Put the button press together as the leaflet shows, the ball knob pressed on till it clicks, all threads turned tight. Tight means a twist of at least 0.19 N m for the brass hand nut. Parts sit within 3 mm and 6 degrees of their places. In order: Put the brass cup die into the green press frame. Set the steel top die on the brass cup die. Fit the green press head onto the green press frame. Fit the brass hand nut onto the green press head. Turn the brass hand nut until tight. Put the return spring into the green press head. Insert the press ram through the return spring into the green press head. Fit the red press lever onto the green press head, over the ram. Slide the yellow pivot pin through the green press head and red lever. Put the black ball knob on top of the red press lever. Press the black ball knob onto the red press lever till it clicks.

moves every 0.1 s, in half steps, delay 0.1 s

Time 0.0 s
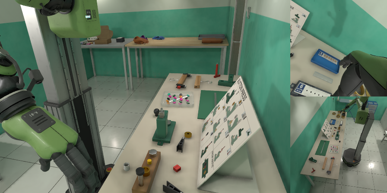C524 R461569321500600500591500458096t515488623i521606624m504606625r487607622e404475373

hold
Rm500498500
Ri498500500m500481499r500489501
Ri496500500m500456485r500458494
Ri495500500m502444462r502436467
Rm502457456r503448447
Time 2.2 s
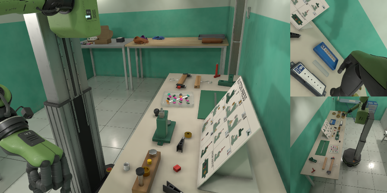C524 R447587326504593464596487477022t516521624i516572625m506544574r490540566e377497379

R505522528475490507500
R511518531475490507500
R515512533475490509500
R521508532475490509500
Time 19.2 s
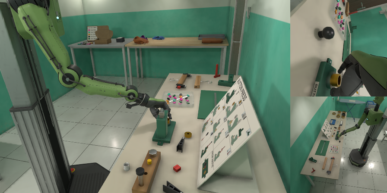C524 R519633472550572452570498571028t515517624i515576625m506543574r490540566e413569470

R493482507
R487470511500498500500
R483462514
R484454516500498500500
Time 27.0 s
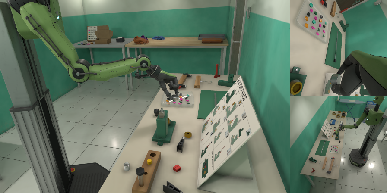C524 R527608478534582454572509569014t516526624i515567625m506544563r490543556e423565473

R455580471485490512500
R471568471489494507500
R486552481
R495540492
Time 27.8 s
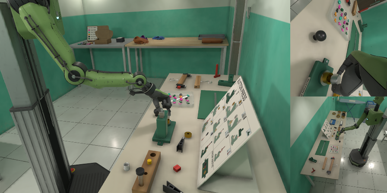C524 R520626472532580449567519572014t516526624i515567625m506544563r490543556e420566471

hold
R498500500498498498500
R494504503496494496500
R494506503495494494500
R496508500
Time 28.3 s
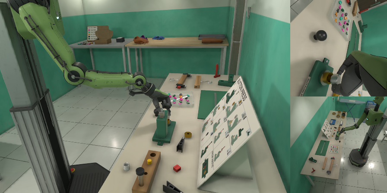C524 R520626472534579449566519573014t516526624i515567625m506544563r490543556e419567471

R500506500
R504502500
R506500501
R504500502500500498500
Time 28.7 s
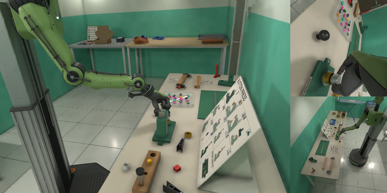C524 R520627472536578449565518574014t516526624i515567625m506544563r490543556e419567471

R500502502501500492500
R496502500502500484500
R494504501502498478500
R492504499502498476500
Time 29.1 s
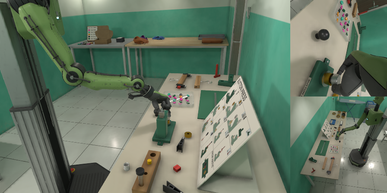C524 R520628472542575449566513574014t516526624i515567625m506544563r490543556e415568471

R492506499502498478500
R494508499502500482500
R496508500501500488500
R498506500
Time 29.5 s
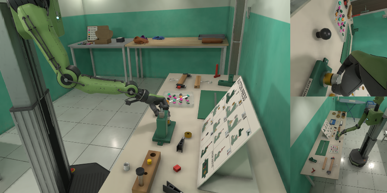C524 R519629472553569451567502574014t516526624i515567625m506544563r490543556e410570470

R500502500500500498500
hold
hold
Rt501511498i501490498
Rt500504499i500497499
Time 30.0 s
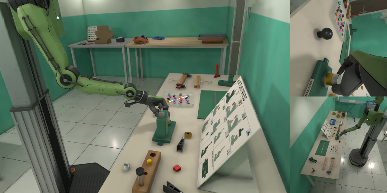C524 R519629472554568451567501574014t515526624i515567625m506544563r490543556e410570470

Rt500499500i500501500
Rt500498500i500502500
Rt500497500i500503500
Rt500496500i500504500
Rt500493500i500507500m500499505r500498504
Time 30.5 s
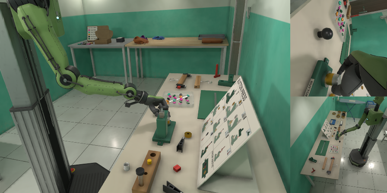C524 R519630472554568451567501574018t515524624i515570625m506544563r490543556e410570470

Ri500505500m500500506r500497506
Rm500500506r500498507
Ri500501500m500500506r500499506
Rm500499505r500500504
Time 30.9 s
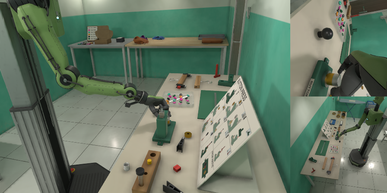C524 R519630472554568451567501574027t515518624i515576625m506544569r490541561e410570470

Rr500500503
hold
hold
R496492504
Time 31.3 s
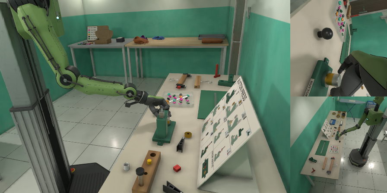C524 R519629472554568451567501574027t515517624i515576625m506543574r490541566e410570470

R491482507500498500500
R487470511
R483462514500498500500
R482454516500498500500
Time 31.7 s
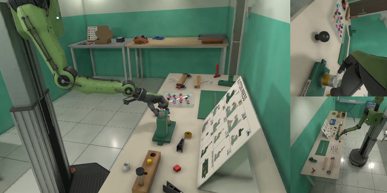C524 R517625474554568451566501575027t515517624i515576625m506543574r490541566e407571470

R480452516500498500500
R481438510506502501500
R480428500512510503500
R480420482519518504500
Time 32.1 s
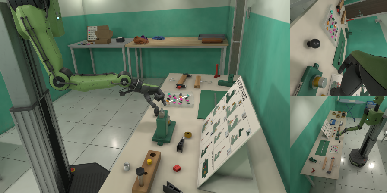C524 R512611477553571453567498574027t515517624i515576625m506543574r490541566e400572471

R480422462521524508500
R480426444521528508500
R481436432519530508500
R482444421515532510500
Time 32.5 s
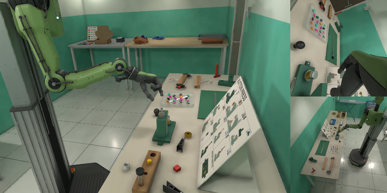C524 R507596467541580456580492559027t515517624i515576625m506543574r490541566e399572462

R483446415511534511500
R483450411507534509500
R485452409505536508500
R485454409503536508500
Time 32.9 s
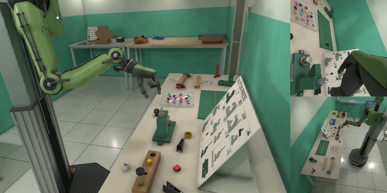C524 R503586449524585453593495537027t515517624i515576625m506543574r490541566e402568447

R483454411501536506500
R481454417501536506500
R480454424500536504500
R479454432500536502500
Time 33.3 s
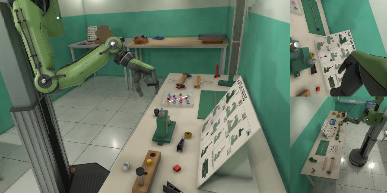C524 R499577432508586450599498511027t515517624i515576625m506543574r490541566e406562434

R478456438500536502500
R478456444502536500500
R477458452502534500500
R480468464500526500500
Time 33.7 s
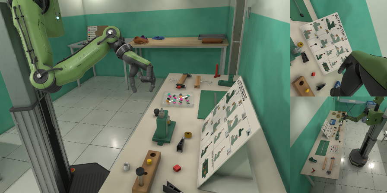C524 R493568420495587451599498486027t515517624i515576625m506543574r490541566e409556425

R488478477500516500500
R495488490500508500500
R498496496
hold
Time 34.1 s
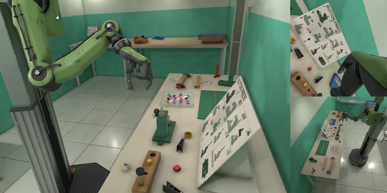C524 R492565417491587452598498478027t515517624i515576625m506543574r490541566e410554422

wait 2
Rt500497501i501505501m499500505
Rt500488501i503515502m499505523
Rt500478500i504520501m498529544
Rt500475498i506523498m500552544
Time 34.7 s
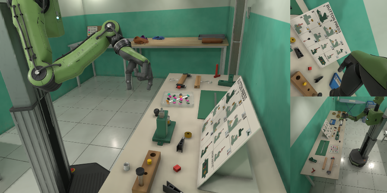C524 R492565417491587452598498478047t515507626i517590627m505548597r490541566e410554422

Rt500481497i506516497m498556528
Rt500490498m502536508
Rm502518501
Ri501501500
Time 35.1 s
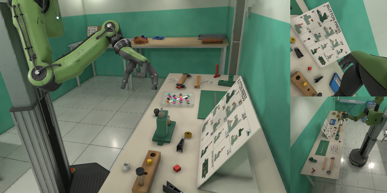C524 R492565417491587452598498478096t515488623i523605624m505603625r490541566e410554422

Rm501504500
B504500508
B512500522
R502500504 B521501540
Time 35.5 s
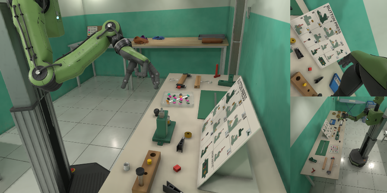C524 R495565420493587452598498481096t515488623i524606624m506606625r490541566e414554424

B529501555
R511502505 B534502565
R506502503 B537502570
R500500504 B537502570
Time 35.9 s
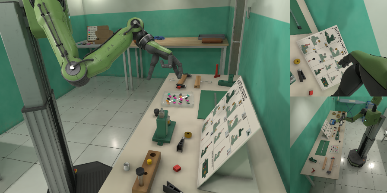C524 R523565448501587451600498499096t515488623i524606624m506607625r490541566e442554437

R496498502 B535502564
B530502556
B522501542
R496498498 B513501524
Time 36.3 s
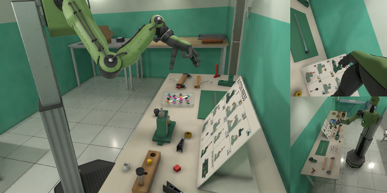C524 R545566478509587452599499515096t515488623i524606624m506607625r490541566e466554453

R493498495 B506500510
R491498493 B507500508
B516501517
B528501531
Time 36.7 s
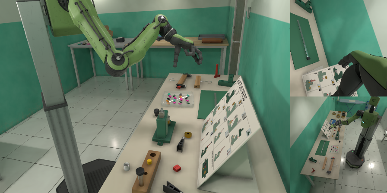C524 R547565484511587452598498519096t515488623i524606624m506607625r490541566e472554457

R513504511 B539502542
B548502552
R505500508 B555503561
B561504568
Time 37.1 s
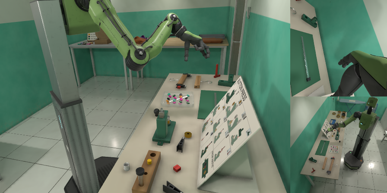C524 R569565519518587454594498533096t515488623i524606624m506607625r490541566e496554480

B565505573
B569505576
B571505577
B571505577
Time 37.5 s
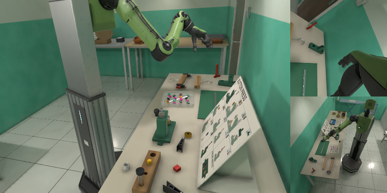C524 R588565574527587459585498553096t515488623i524606624m506607625r490541566e526554520

B568505576
B565505572
B561505567
B554504559
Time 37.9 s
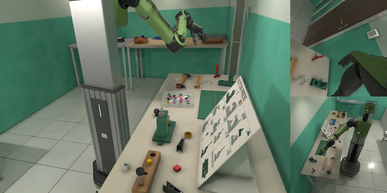C524 R595565624534587465573498568096t515488623i524606624m506607625r490541566e542554554

B547503550
B537502539
B528502530
R497496492 B517501519
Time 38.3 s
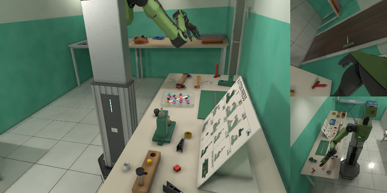C524 R593565665539587471562499579096t515488623i524606624m506607625r490541566e553554593

B507501507
R499500492
hold
hold
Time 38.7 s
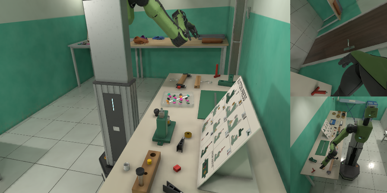C524 R593565666540587471561498579096t515488623i524606624m506607625r490541566e554554594

hold
hold
hold
hold
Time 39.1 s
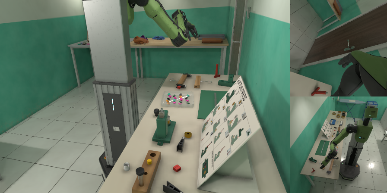C524 R593565667540587471561498579096t515488623i524606624m506607625r490541566e554554595

R500498498
hold
hold
R500504502 B500500500
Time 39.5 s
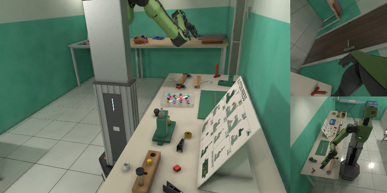C524 R593565667540587471561498579096t515488623i524606624m506607625r490541566e554554595

R500512500e500512500
R500526498e500528500
R500540498e500540500
R500550500e498546498
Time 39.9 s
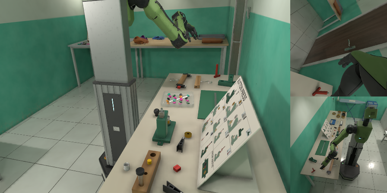C524 R593570667540587471561498579096t515488623i524606624m506607625r490541566e554559595

R498556502e498548496
R498554502e498548498
R498546500e500546500
R500544500e500546500
